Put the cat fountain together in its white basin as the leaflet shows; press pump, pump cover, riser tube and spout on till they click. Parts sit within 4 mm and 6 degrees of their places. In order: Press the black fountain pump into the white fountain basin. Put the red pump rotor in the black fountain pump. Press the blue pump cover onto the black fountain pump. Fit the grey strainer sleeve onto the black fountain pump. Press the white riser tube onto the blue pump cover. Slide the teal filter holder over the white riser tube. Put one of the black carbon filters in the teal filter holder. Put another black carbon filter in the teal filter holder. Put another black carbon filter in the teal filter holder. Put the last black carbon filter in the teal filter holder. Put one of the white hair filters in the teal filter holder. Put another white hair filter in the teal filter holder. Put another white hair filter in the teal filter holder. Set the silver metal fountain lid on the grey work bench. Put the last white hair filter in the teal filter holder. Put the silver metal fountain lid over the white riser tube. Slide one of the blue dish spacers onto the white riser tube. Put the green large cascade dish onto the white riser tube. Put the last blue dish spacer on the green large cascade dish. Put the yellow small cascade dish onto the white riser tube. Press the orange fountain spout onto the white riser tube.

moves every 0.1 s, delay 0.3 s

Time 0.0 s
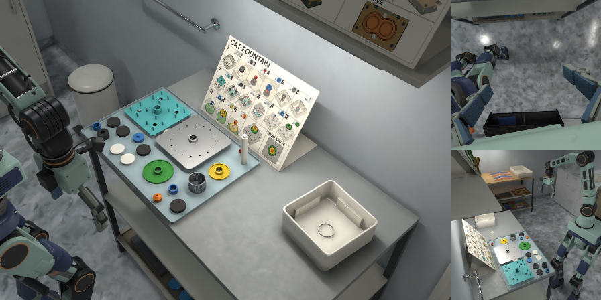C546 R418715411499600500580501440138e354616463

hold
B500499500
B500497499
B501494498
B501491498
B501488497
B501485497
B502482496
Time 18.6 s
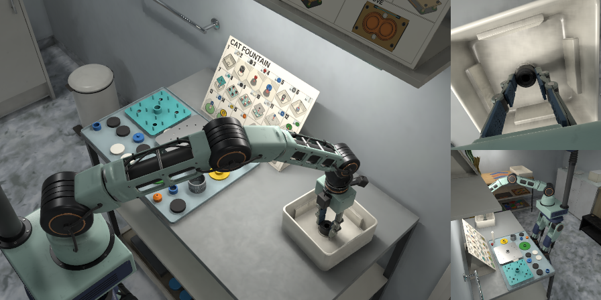C546 R574789454501600500557500418040e501677427

R501501500500500501500
R500501500
hold
R500501500500500500500
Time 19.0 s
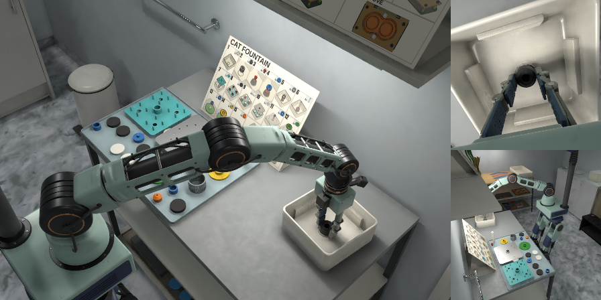C546 R574790454501600501557500418040e501677427

hold
hold
R499499500500500501500
R500497500
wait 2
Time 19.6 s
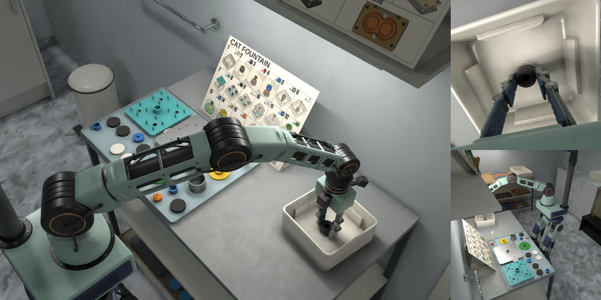C546 R574790454501600500557500418040e501677427

R500499500500500500500
hold
hold
hold
R500500500
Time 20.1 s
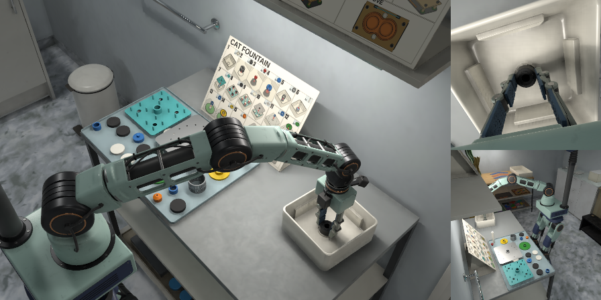C546 R574790454500600500557500418040e501677427

hold
hold
hold
R500500500500500500511
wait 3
R500498500
R500488500
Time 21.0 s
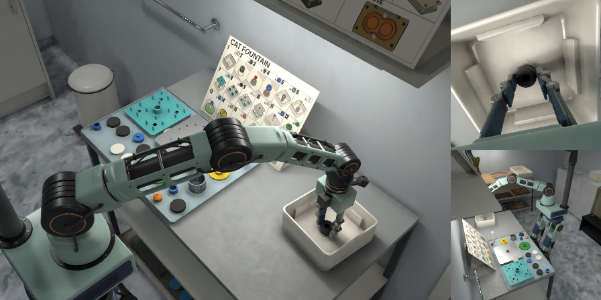C546 R574789454500600500558500418051e501677427

R499476500
R499463500500499500500
R498454502500498501500
R498450505500496501500
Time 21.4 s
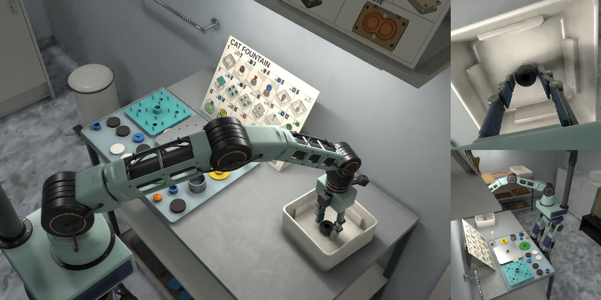C546 R574786454500600500558500418051e500674427

R496450509500495500486
R493452516500494500500
R489455523499494501500
R485465532499494501500
